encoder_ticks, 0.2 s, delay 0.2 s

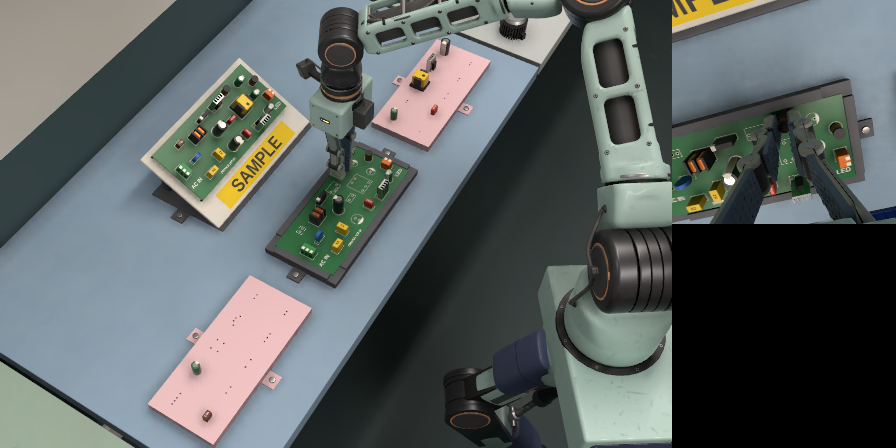R joints -91 -56 -113 98 -57 67 29, 390 -364 41, 0 0 -100, -56 -83 0, 11. Torso joints 330. Base. Camera 432 569 1158, -2 -59 -81, -100 4 0
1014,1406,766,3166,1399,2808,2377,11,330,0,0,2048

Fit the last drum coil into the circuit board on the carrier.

1014,1404,764,3168,1396,2804,2378,22,330,0,0,2048
